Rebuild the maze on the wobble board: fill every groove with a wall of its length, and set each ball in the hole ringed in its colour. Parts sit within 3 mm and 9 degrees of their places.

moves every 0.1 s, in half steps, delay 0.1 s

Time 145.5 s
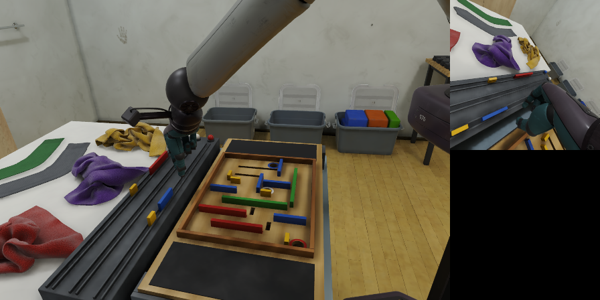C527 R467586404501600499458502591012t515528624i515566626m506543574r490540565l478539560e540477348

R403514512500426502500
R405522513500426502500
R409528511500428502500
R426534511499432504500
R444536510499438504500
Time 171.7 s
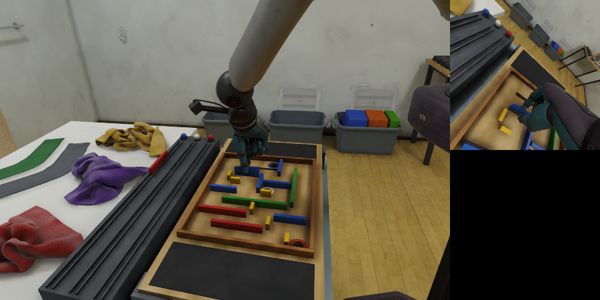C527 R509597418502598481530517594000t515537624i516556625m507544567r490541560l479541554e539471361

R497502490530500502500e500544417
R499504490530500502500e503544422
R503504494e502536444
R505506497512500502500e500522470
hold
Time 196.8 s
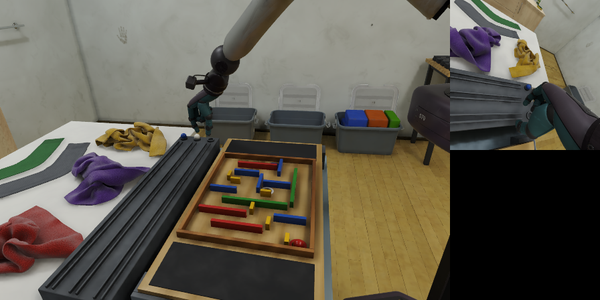C527 R478590468504600495427507568021t515522624i515572625m507543574r490540566l478539560e550473418

R466530582509484507500
R478528551507488505500
R488520527
R497512508501496504500
hold
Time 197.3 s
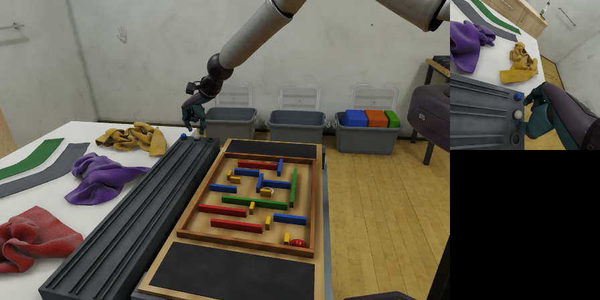C527 R472596483501600500421501561021t515522624i515572625m507543574r490540566l478539560e553488432

hold
hold
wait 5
R501496496
R501496494
hold
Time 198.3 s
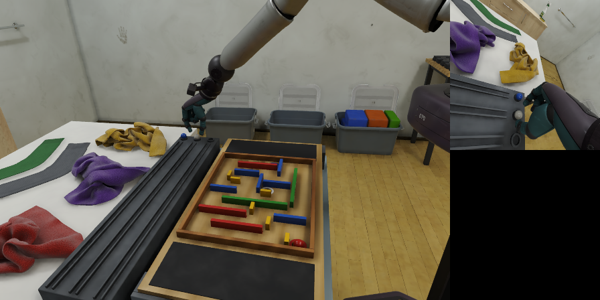C527 R472597483500600500421500561021t515522624i515572625m507543574r490540566l478539560e554489433

hold
hold
R504512501t500505500i500495500
R506526503502502498500
R506530503i500495500
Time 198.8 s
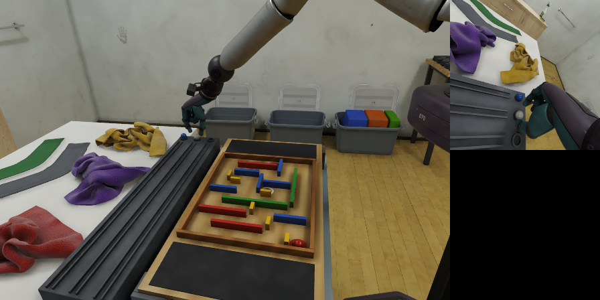C527 R472597482500600500421500561017t515525624i515569625m507543574r490540566l478539560e554489432

R504522501t500504500i500495500
R502510498i500495500
Rt500504500i501495500
Rt500504500i501495500
Rt500499500i500499500
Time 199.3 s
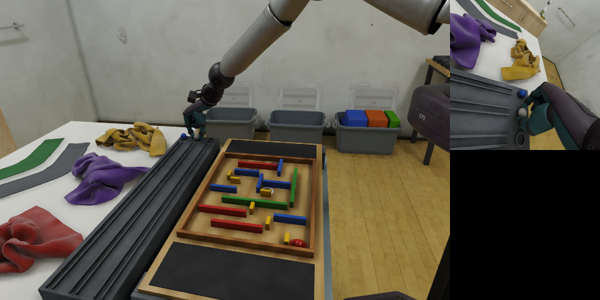C527 R472602483501600500421500561008t515530624i516563626m507543574r490540566l478539560e552492432

Rt500503499i500495498m500500499r500500499l501500499
Rt501505498i501494498m500500497r500500497l501500497
Rt501506498i501494498
Rm500500497r500500497l500500497
Rt500505499m500500497r500500497
Rm500500497l500501498
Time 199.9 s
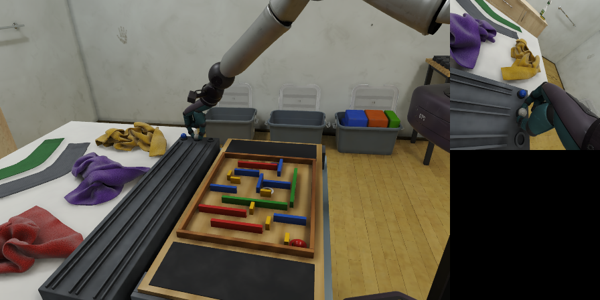C527 R472602483501600500421500561007t515530624i516562625m507544571r490540563l479539556e552492432

Rm500500497r500501498
hold
R502492498
R502484498
R507470491502500502500
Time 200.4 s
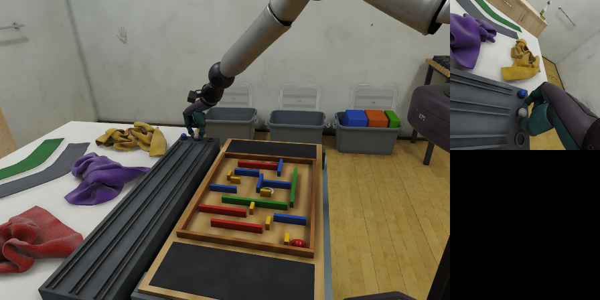C527 R472601483501600500421500561007t515530624i516561625m507544567r490541560l479540554e552492432

R518456474503500505500
R532448446505500507500
R549450414507500509500
R564458390508500511500
R572468379510500514500
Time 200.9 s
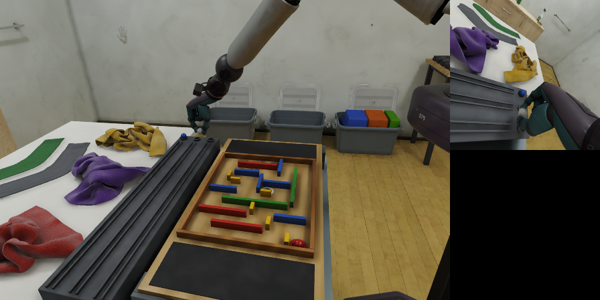C527 R477593473496600503421495561007t515530624i516561625m507544567r490541560l479540554e551479424

R577474376510502514500
R577480376510504514500
R577484376510506512500
R577488376510508512500
R577492376510508512500
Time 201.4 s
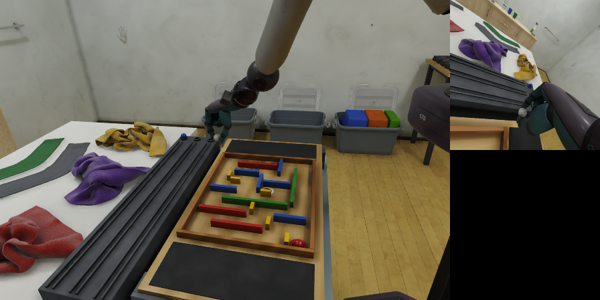C527 R492588447486598511424482562007t515530624i516561625m507544567r490541560l479540554e544466393

R577496376510508512500
R577498376510508512500
R577500376510508512500
R577504376512508512500
R575508375512508512500e519530357
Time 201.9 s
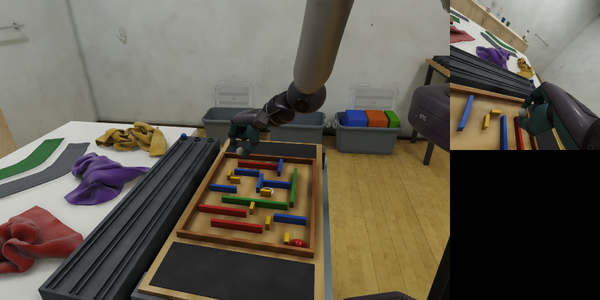C527 R507587421478596520429471565007t515530624i516561625m507544567r490541560l479540554e543465365

R569510385510506512500e524536364
R561512400511506510500e525536382
R547514426507504509500e519534412
R533514454505504505500e513530441
R517512478t501506499m500500499r500501499l500501499e505522468
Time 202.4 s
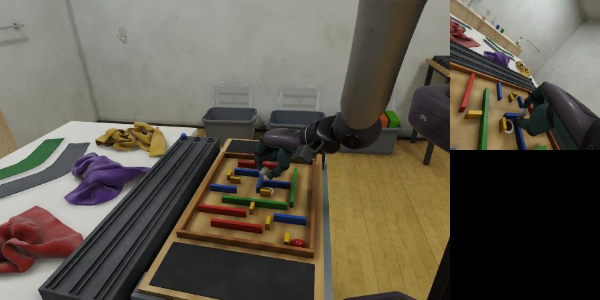C527 R519589399472592528435461565007t515530624i516561625m507544567r490541560l479540554e547471339

Re501510490
hold
R502500502500500500500
hold
hold
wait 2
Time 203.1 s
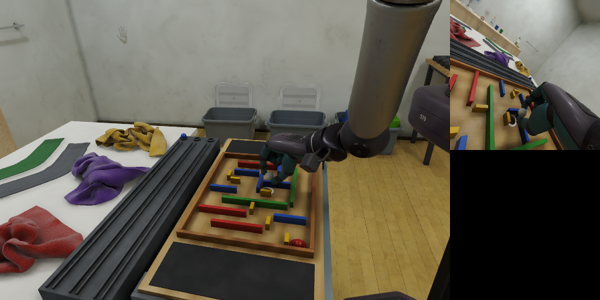C527 R521591397472592529436460565007t515530624i516561625m507544566r490542559l478541554e548474335

hold
hold
R499502504
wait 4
R502514500500502502500
R502528498
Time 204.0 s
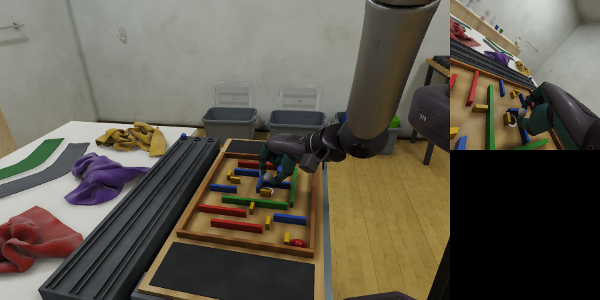C527 R521591398472592529436460565007t515530624i516561625m507544566r490542559l478541554e548474335

R502534498
R502528500
R502518500
R502510502
hold
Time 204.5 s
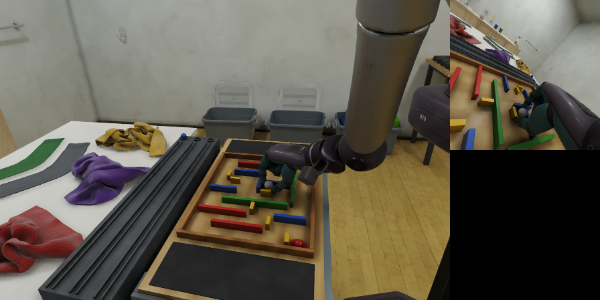C527 R521597397471591529437459566007t515530624i516561625m507544566r490542559l478541554e545481334

R502502502
hold
hold
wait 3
Rt501505499
R502500502t500502500i500498500
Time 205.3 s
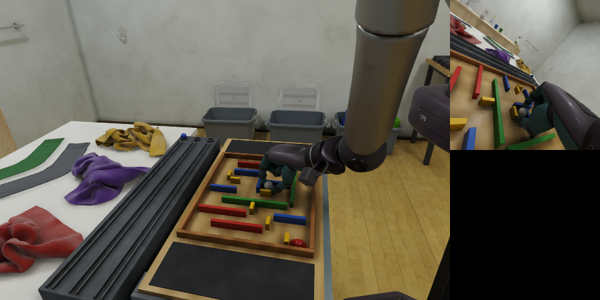C527 R521597397471591529436459566007t516531624i516562625m507544566r490542559l478541554e544481334

R502498502t500499500i500501500
R502496502t500497500i500502500
R502492502t500495500i500504500
R502482502t500492500i500507500m500500502r500500502l500500501
R499470504t500494500m500501503r500498503
